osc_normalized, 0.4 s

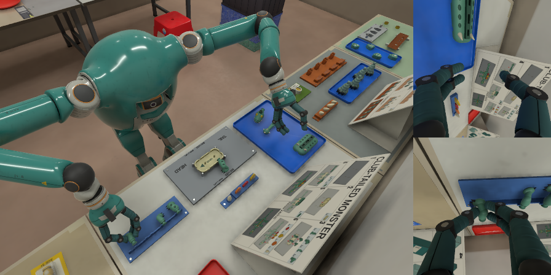R 514 -350 57, 50 5 -86, -4 100 4, 9, tips 0 -13 146, 12 12 147, -12 15 147. L 614 289 132, 76 -12 -64, 65 10 75, 64, tips 0 41 145, 12 -40 146, -12 -40 146. Base. Camera 795 -324 777, -44 42 -79, 67 74 3

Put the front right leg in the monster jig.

[-0.143, 0.493, 0.115, 0.000, 0.000, 0.000, 1.00, 0.000, 0.000, 0.000, 0.000, 0.000, 0.000, 0.000, 0.000, 0.000, 0.000, 0.000, 0.000, 0.000, 0.000, 0.000, -0.02, 0.000, 0.000, 0.000, 0.000, 0.000, 0.000, 0.000, 0.000, 0.000, 0.000, 0.000, 0.000]
